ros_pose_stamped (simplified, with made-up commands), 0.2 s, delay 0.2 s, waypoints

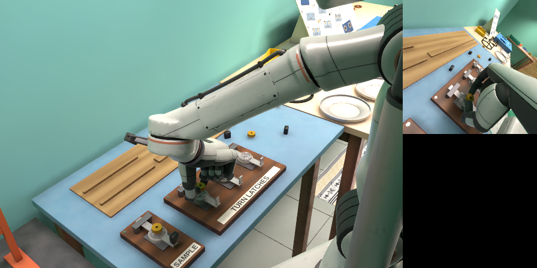R 393 189 50, 0 0 -100, 58 -82 0, 8, tips 24 45 154, 25 85 156, 9 64 89, -14 61 79, -31 59 72. Base. Camera -288 490 736, 75 -34 -57, -44 -90 -4
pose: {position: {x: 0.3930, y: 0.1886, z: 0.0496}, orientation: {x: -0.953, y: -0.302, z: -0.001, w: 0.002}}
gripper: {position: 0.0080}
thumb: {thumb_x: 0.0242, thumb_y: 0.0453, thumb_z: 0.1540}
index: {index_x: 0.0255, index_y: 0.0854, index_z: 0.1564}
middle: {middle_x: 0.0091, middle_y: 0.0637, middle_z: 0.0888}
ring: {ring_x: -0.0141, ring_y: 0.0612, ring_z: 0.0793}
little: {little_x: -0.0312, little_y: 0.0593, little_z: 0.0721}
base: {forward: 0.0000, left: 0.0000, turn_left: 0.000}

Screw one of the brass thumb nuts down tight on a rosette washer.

pose: {position: {x: 0.3928, y: 0.1885, z: 0.0462}, orientation: {x: -0.953, y: -0.302, z: -0.001, w: 0.002}}
gripper: {position: 0.0000}
thumb: {thumb_x: 0.0246, thumb_y: 0.0506, thumb_z: 0.1521}
index: {index_x: 0.0264, index_y: 0.0798, index_z: 0.1541}
middle: {middle_x: 0.0091, middle_y: 0.0637, middle_z: 0.0887}
ring: {ring_x: -0.0143, ring_y: 0.0616, ring_z: 0.0790}
little: {little_x: -0.0304, little_y: 0.0588, little_z: 0.0725}
base: {forward: 0.0000, left: -0.0004, turn_left: 0.000}
